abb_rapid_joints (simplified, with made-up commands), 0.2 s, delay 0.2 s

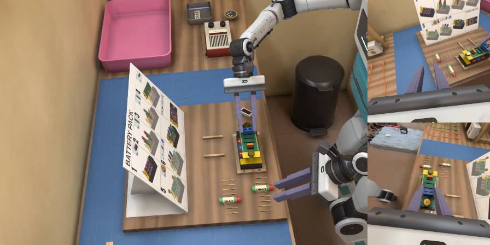R joints 67 27 -73 88 -83 59 -41, 489 54 120, -2 70 -71, 100 2 -1, 33. L joints 69 104 -78 140 -123 39 40, 435 346 193, 73 -16 -67, -21 -98 0, 30. Torso joints 348. Base. Camera 606 1026 1266, 6 -66 -75, -100 1 -9
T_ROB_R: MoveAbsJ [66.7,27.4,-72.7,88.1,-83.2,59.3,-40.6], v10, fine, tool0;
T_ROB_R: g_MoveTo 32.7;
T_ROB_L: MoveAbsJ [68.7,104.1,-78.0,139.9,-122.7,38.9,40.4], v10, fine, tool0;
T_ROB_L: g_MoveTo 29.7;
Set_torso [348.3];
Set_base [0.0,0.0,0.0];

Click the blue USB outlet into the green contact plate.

T_ROB_R: MoveAbsJ [65.3,26.5,-73.3,86.4,-83.8,58.4,-42.0], v60, fine, tool0;
T_ROB_R: g_MoveTo 23.2;
T_ROB_L: MoveAbsJ [68.6,103.8,-78.0,139.4,-122.4,39.0,40.2], v10, fine, tool0;
Set_base [0.1,0.1,0.0];
